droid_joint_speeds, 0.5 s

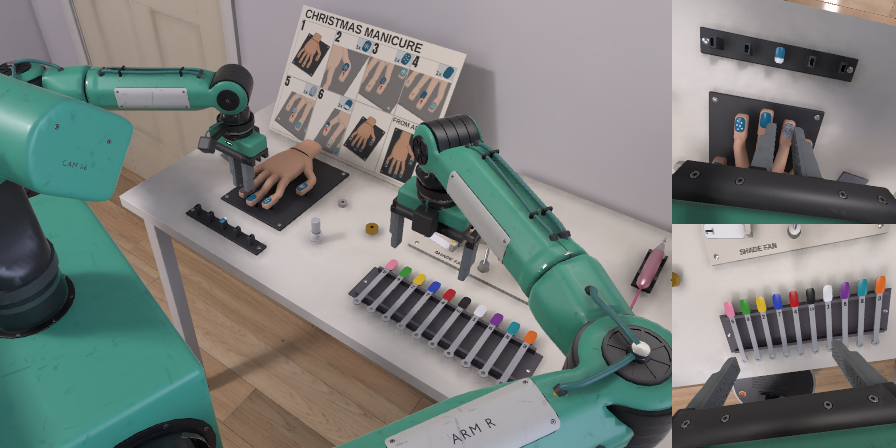R joints 97 20 -89 93 97 -93 57, 579 -15 141, 0 1 -100, 28 -96 -1, 110. L joints 81 76 -82 115 88 -91 -126, 489 416 62, -1 0 -100, -27 96 0, 19. Torso joints 473. Base. Camera 63 -448 793, 45 59 -67, 79 -61 0

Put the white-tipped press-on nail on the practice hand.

[0.00, 0.00, 0.00, 0.00, 0.00, 0.00, 0.00, 0.00, -0.06, 0.15, 0.03, 0.47, 0.00, 0.02, 0.32, 0.82, 0.000, 0.000, 0.000, 0.000]
